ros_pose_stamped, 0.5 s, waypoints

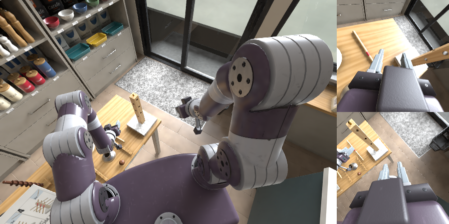R 347 -187 402, 59 11 -80, 18 -98 0, 26. L 498 178 165, 82 -10 -57, 0 -99 17, 50. Base. Camera 8 -20 971, 50 -16 -85, -29 -96 0
right_pose: {position: {x: 0.3474, y: -0.1869, z: 0.4024}, orientation: {x: -0.944, y: -0.086, z: -0.317, w: 0.028}}
right_gripper: {position: 0.0261}
left_pose: {position: {x: 0.4976, y: 0.1784, z: 0.1649}, orientation: {x: 0.884, y: 0.040, z: 0.460, w: 0.075}}
left_gripper: {position: 0.0497}
base: {forward: 0.0000, left: 0.0000, turn_left: 0.000}

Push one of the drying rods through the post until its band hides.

right_pose: {position: {x: 0.3474, y: -0.1870, z: 0.4024}, orientation: {x: -0.944, y: -0.086, z: -0.317, w: 0.029}}
left_pose: {position: {x: 0.5140, y: 0.2198, z: 0.1390}, orientation: {x: 0.900, y: 0.280, z: 0.328, w: -0.070}}
left_gripper: {position: 0.0488}
base: {forward: 0.0001, left: -0.0003, turn_left: -0.001}
